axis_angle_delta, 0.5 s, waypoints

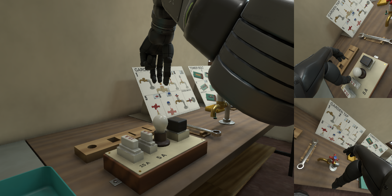R 433 49 300, 0 0 -100, 100 0 0, 96, tips 15 -12 123, 21 106 124, 4 106 125, -13 107 122, -28 104 102. L 406 437 236, 0 0 -100, -97 26 0, 57, tips 15 -11 125, 24 -83 125, 6 -83 125, -10 -40 66, -21 -39 60. Camera -34 746 276, 85 -50 -17, -51 -86 -1

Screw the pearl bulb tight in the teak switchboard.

right position: 0.1 0.0 -0.1
left position: 0.1 0.1 1.0; rotation: -0.04 -0.02 1.00 5.2; gripper: 5.7; thumb: 0.0 0.0 0.0; index: 0.0 0.0 0.0; middle: 0.0 0.1 0.0; ring: 0.0 0.0 0.0; little: 0.0 0.0 0.0
